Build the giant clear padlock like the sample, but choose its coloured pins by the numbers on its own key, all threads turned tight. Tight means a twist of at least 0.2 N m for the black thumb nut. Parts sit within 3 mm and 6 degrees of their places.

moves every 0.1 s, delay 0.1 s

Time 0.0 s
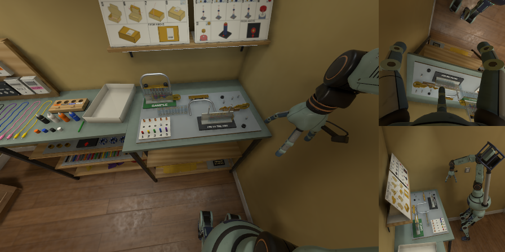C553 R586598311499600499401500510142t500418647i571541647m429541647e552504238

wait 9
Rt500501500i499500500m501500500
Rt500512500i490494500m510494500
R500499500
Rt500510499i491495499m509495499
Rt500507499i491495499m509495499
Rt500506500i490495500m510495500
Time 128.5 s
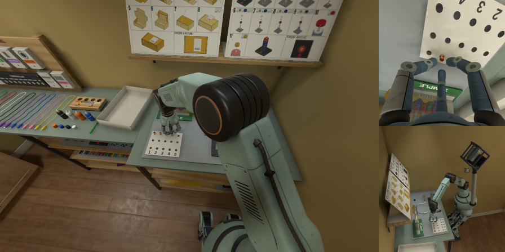C553 R474649352501600500405501530022t500481646i516509647m483509647e516540291

hold
hold
hold
R500507501
R500513501t500504500i496498500m504498500
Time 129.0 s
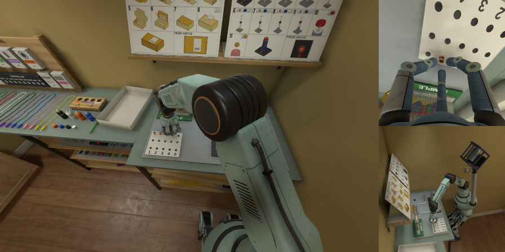C553 R474649352501600500405501530022t500481646i516509647m483509647e516540291

R500515501
R500513500t500505500i496498500m504498500
R500507499t500505500i496498500m504498500
Rt500503499i496497498m505497498
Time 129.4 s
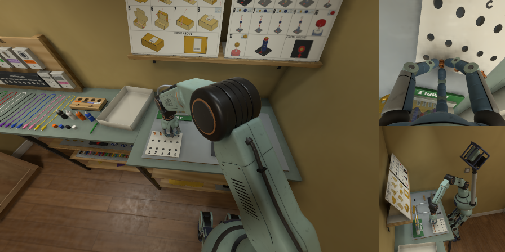C553 R474655352501600500405501530014t500485646i513508647m487508647e515543293

Rt500502500i498499500m502499500
Rt500504498i495497497m505497497
Rt500508496i489494494m510494494
Rt500511494i485492491m515492491
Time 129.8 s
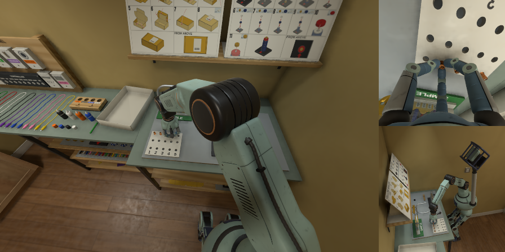C553 R474655352501600500405501530009t500488646i511506646m489506646e515543293

R500499500i486492492m514492492
R500491500
R501481500m513493492
R508470499i487493492
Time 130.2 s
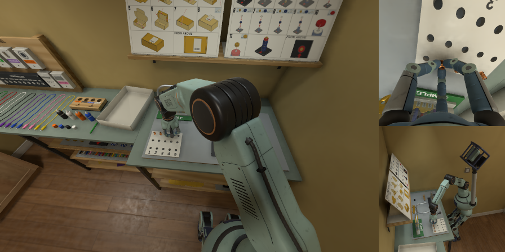C553 R474653352501600500405500530007t500489646i510505646m490505646e516541292

R516462496
R528458493
R539457491
R547460489
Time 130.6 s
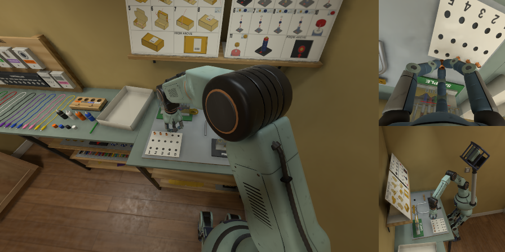C553 R483636350500600501405500530007t500489646i510505646m490505646e526528284

R549464488
R552468487
R555472486
R557476485
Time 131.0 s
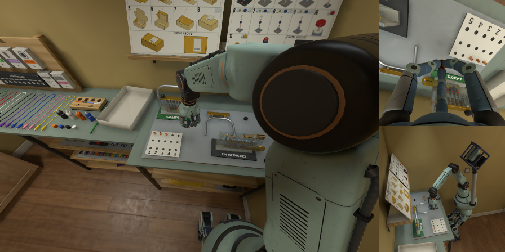C553 R502622345500600501405500530007t500489646i510505646m490505646e536519275

R557480485
R558485484
R559490483
R559496483
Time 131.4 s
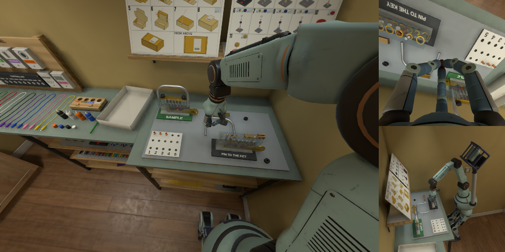C553 R530612337499600501405499530007t500489646i510505646m490505646e549510260

R557502484
R546508487
R534513490
R518515495
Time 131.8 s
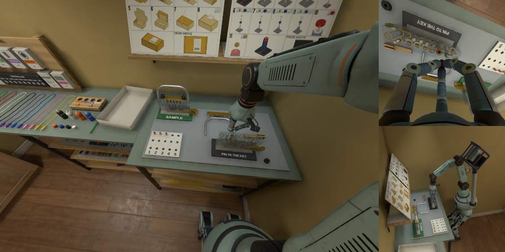C553 R550613331499600500405499530007t500489646i510505646m490505646e552508255

R507515498
hold
R500503500
hold
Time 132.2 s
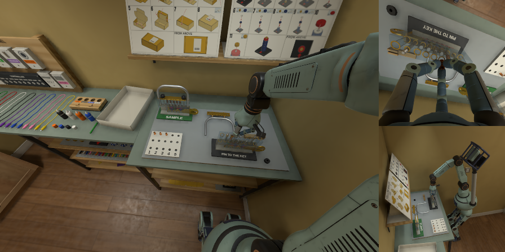C553 R555619330500600500405500530007t500489646i510505646m490505646e553509256

hold
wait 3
R500500501
R500502501
R500504501
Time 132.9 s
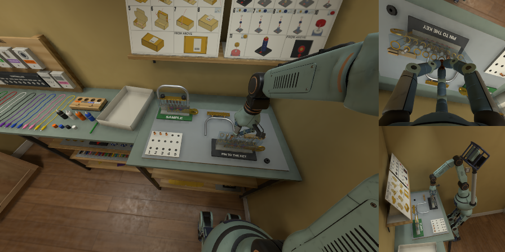C553 R555619330500600500405500530007t500489646i510505646m490505646e553509257

R500505500
R500506500
R500505500
R500505501
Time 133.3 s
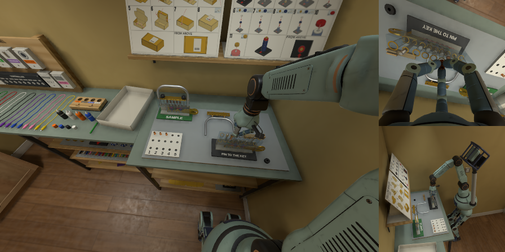C553 R555621330500600500405500530007t500489646i510505646m490505646e553509258

R500505501
R500504500
R500502500
hold
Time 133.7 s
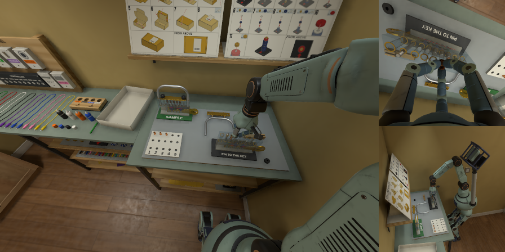C553 R555623330500600500405500530007t500489646i510505646m490505646e553510259

hold
Rt500509495i488494493m512494493
Rt500504498i495497497m506497497
Rt500499500i501500500m499500500
Rt500497500i502501500m498501500
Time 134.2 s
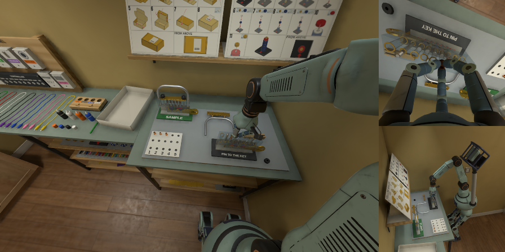C553 R555623330500600500405500530008t500489646i510506646m489506646e553510259

Rt500497500i502502500m497502500
Ri502501500
Rt500498500i502501500m498501500
R500495500t500497500i503502500m497502500
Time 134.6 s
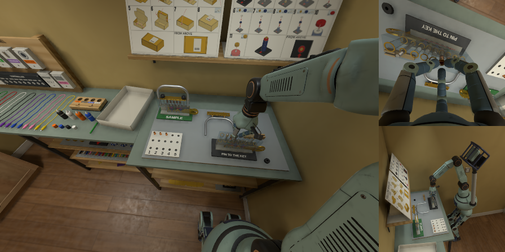C553 R555623330500600500405500530014t500485646i513507646m487507646e553510259

R500487500t500497501
R493484502t500497501i502502501
R483487505i502501501m499501501
R467492509
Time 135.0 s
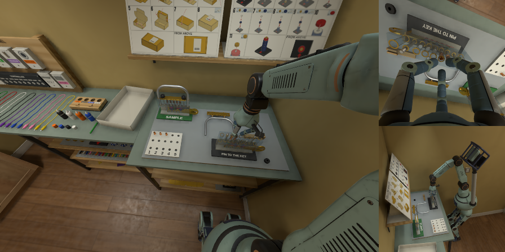C553 R553618331500600500405500530020t500482646i515509646m484509646e552509257

R452496513
R443501516
R439506516
R439510516
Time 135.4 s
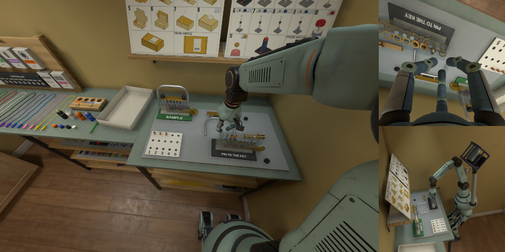C553 R535617336501600500405501530022t500481647i516509647m484509647e549511262

R438513516
R439517515
R439520515
R439522515
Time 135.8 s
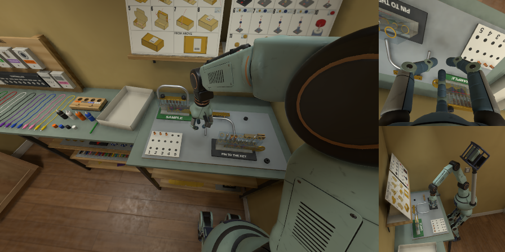C553 R505623344501600500405501530022t500481647i516509647m484509647e535520276

R441524514
R444527513
R445530512
R452532511
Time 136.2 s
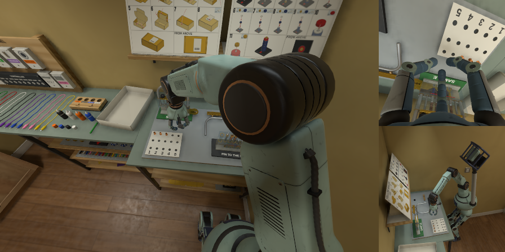C553 R480634349501600500405501530022t500481647i516509647m484509647e520533287

R462533509
R476529505
R489523502
R497513501
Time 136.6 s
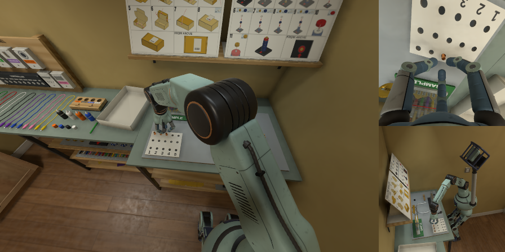C553 R466646352501600500405501530022t500481647i516509647m484509647e512543291

hold
R501500500500500501500
hold
hold
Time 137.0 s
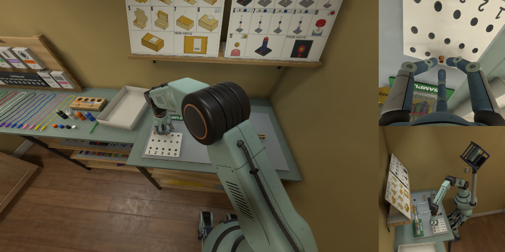C553 R465649353500600500405500530022t500481647i516509647m484509647e511544292

R500507501
R500513501t500505500i495497500m505497500
R501514501
R501513500t500505500i495497500m505497500
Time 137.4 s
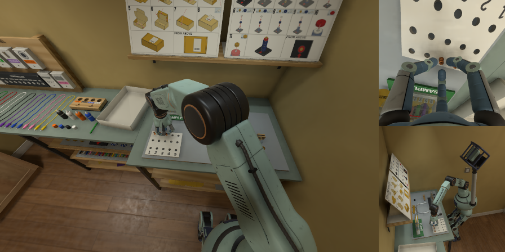C553 R465653353500600500405500530017t500484647i515508647m486508647e511546294

R500508500t500502499i497498498m503498498
Rt500506498i492496496m508495496
Rt500503499i496498498m504498498
Rt500507497i491495496m509495496
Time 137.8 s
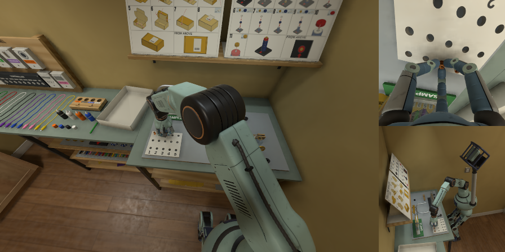C553 R465655353500600500405500530009t500487646i511506646m489506646e510547294

Rt500511494i486492492m514492492
Rm515492491
R500498500
R500491500i486492492
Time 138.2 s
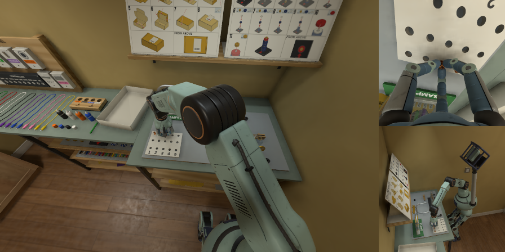C553 R465655353500600500405500530007t500488646i510505646m490505646e510547294

R502482499
R508474497
R516469495
R529464493
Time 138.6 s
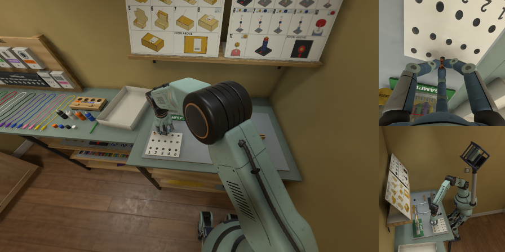C553 R467648352500600500405500530007t500488646i510505646m490505646e513543292

R541463490
R548464488
R551467487
R553470486
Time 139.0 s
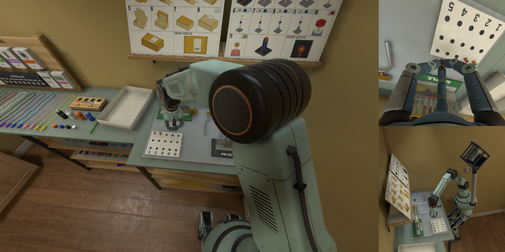C553 R483633348500600500405499530007t500488646i510505646m490505646e524528284

R554473486
R555476486
R557478486
R559481486
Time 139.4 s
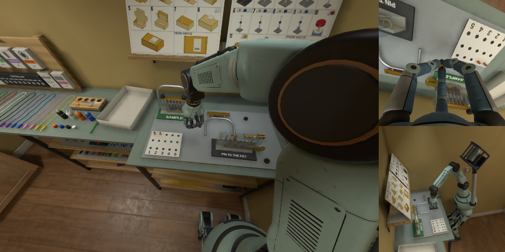C553 R506620342499600500405499530007t500488646i510505646m490505646e538517272

R559484486
R559488486
R561491486
R559496486
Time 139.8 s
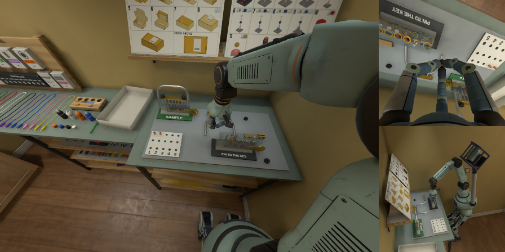C553 R535613335499600500405499530007t500488646i510505646m490505646e550509258

R556502487500500498500
R547508490
R533512494
R519514497
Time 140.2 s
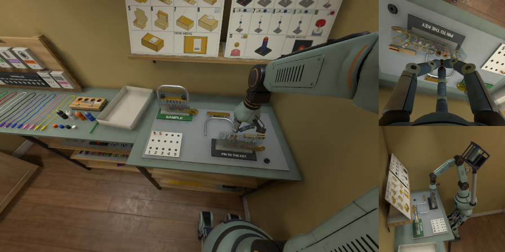C553 R555614330499600501405499530007t500488646i510505646m490505646e553508254

R507513499
R502508500
R500503500
hold
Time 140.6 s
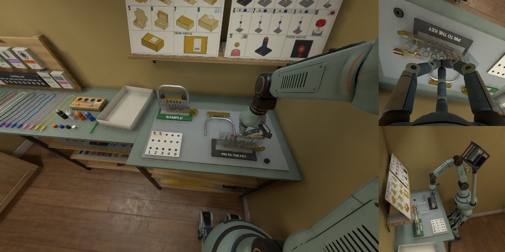C553 R560619329500600500405500530007t500488646i510505646m490505646e554509256

hold
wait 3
R500501500
R501503501
R501504501
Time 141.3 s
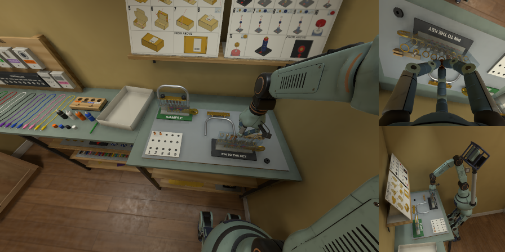C553 R560619329500600500405500530007t500488646i510505646m490505646e554509256

R500505501
R500506500
R500505500
R500505500
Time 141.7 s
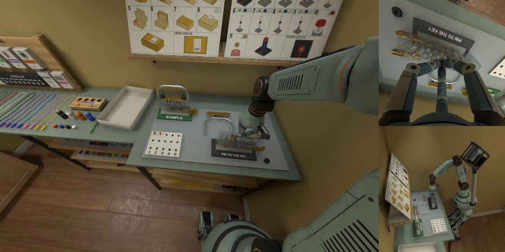C553 R560621330500600500405500530007t500488646i510505646m490505646e554509258

R500505500
R500504500
R500502500
hold
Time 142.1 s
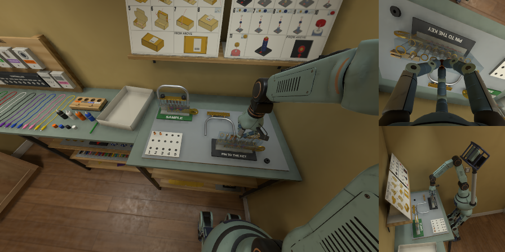C553 R560623330500600500405500530007t500488646i510505646m490505646e554510259

hold
Rt500507497i491495495m509495495
Rt500502499i498499499m502499499
Rt500498500i501501500m499501500
Rt500496500i503502500m497502500
hold
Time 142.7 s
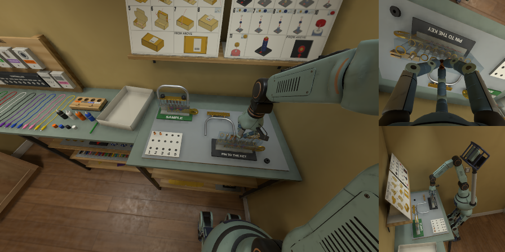C553 R560623330500600500405500530009t500487646i511506646m489506646e554510259

hold
Ri502501500m498501500
Rt500499500i502501500
R500498500t500497500i503502500m497502500
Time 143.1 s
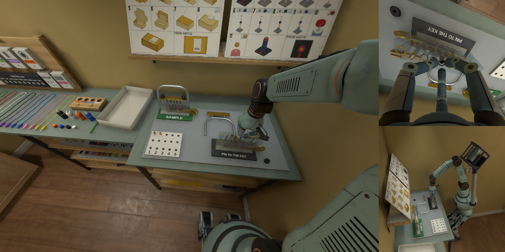C553 R560623330500600500405500530015t500484646i513507646m487508646e554510259

R500491500
R496486501
R487485503
R475488506
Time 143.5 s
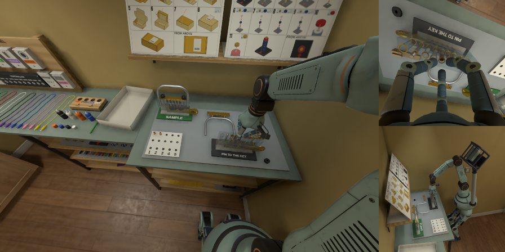C553 R559619330500600500405500530021t500481646i516509646m484509646e553509257

R459492510
R447495512
R440499513500500501500
R437503514
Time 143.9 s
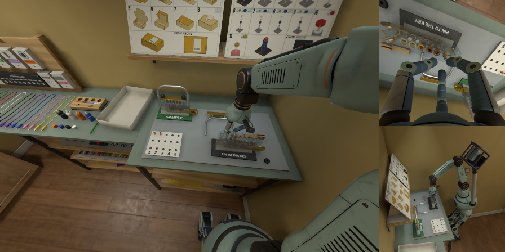C553 R540616334501600500405501530022t500481646i516509646m484509646e549510260

R437505515
R438508514
R438511514
R439513514
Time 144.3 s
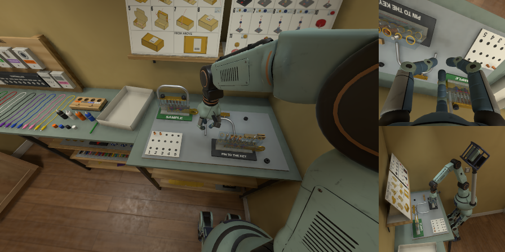C553 R516618340501600500405501530022t500481646i516509646m484509646e542514268

R439515514
R440518514
R440521514
R443524514
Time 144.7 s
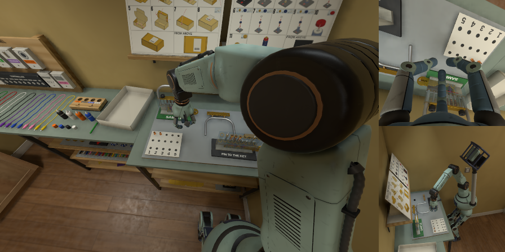C553 R486625347501600500405501530022t500481646i516509646m484509646e525526282

R445529513
R449532512
R458535510
R469535508
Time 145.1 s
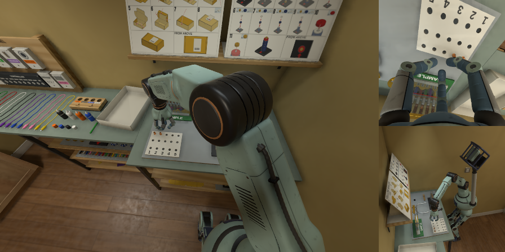C553 R465636351501600500405501530022t500481646i516509646m484509646e513538289

R483529505
R495520502
R500510501
R500503500500500501500
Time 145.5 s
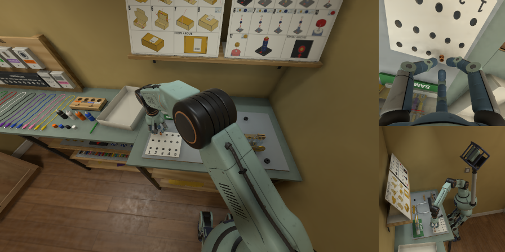C553 R456648353501600500405501530022t500481646i516509646m484509646e506549293

R500500500
hold
hold
R500506500
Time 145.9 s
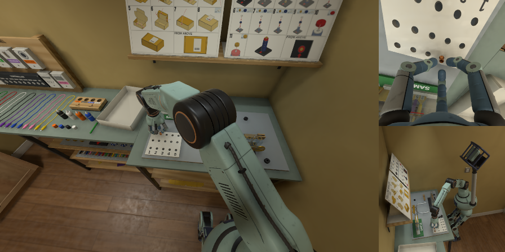C553 R456649354500600500405500530022t500481646i516509646m484509646e506549293

R500513501t500504501i497498501m503498501
R500515501
R500513500t500504500i496498500m504498500
R500507500t500501499i498499499m502499499
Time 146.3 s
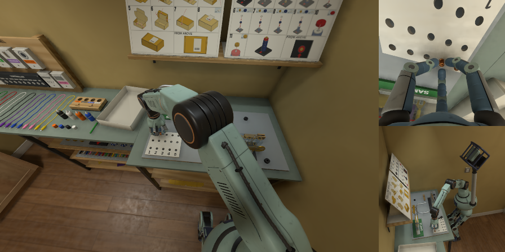C553 R456655354500600500405500530015t500485647i513508647m486508647e505552294

R500502500t500505498i494497497m506497497
Rt500503500i497498500m503498500
Rt500503499i495497498m504497498
Rt500506497i491494495m509494495
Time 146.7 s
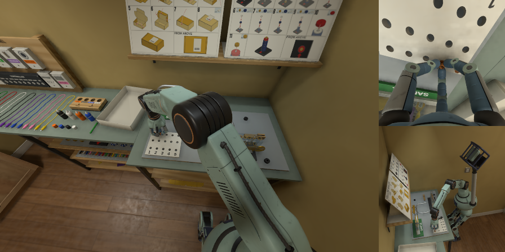C553 R456655354500600500405500530010t500487646i511506646m489507646e505552294

Rt500510494i486492491m514492491
R500499500i487493492m513493492
R500491500
R501481500
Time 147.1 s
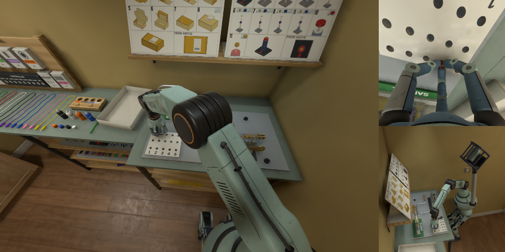C553 R456655354500600500405500530007t500488645i510505645m490506645e505552294

R507473498
R516468495
R529464493
R540462490
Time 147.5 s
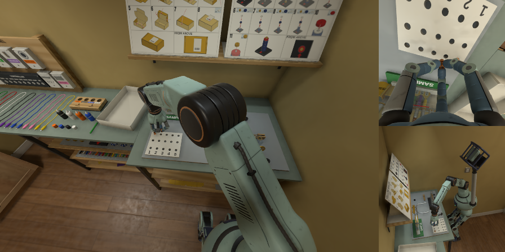C553 R463640352500600500405500530007t500488645i510506645m490506645e512541290

R547463488
R550466488
R553470488
R554473487
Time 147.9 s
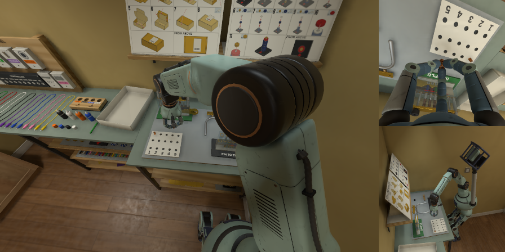C553 R484625347499600501405499530007t500488645i510506645m490506645e527525280

R556475486
R557478486
R558482487
R560485487
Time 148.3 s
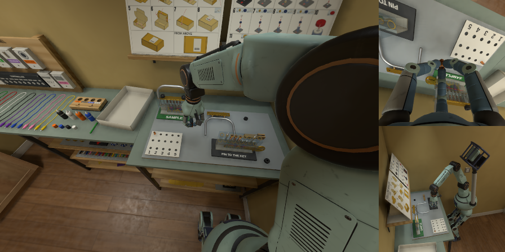C553 R509616341499600501405499530007t500488645i510506645m490506645e540514269

R560489487
R560491487
R561495487
R561499487
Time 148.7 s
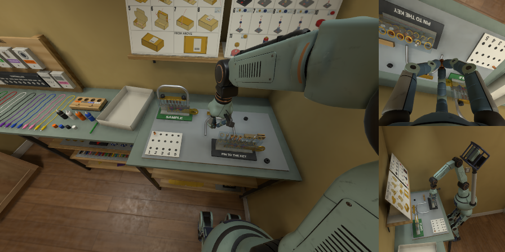C553 R532612336499600500405499530007t500488645i510506645m490506645e548510260

R561504488
R558508489500500498500
R548511491
R537511494
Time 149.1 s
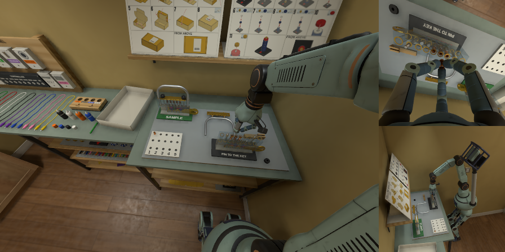C553 R559614330499600501405499530007t500488645i510506645m490506645e554508254

R522511497
R509511499
R502507499
R501502500
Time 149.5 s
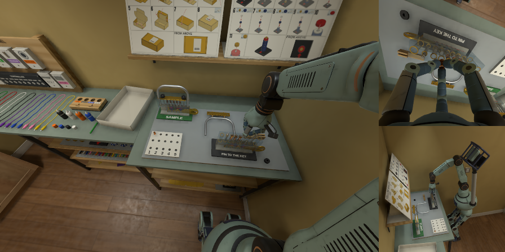C553 R565619329500600500405500530007t500488645i510506645m490506645e555509256

hold
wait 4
R499501500
R499502500
R500503500
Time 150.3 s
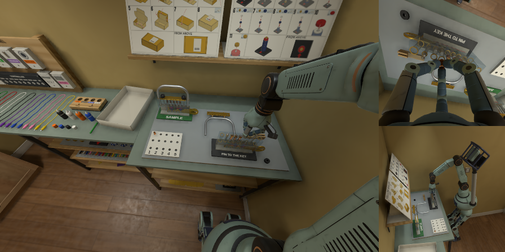C553 R565619329500600500405500530007t500488645i510506645m490506645e555509256

R500504500
R500505500
R500506500
R500506500
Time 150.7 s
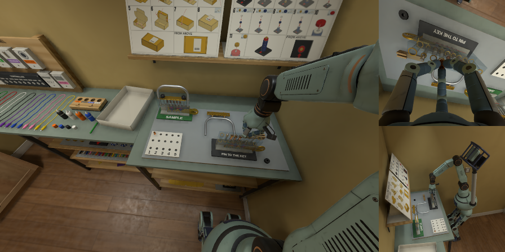C553 R565621329500600500405500530007t500488645i510506645m490506645e555509257

R500506501
R500505500
R500504500
hold
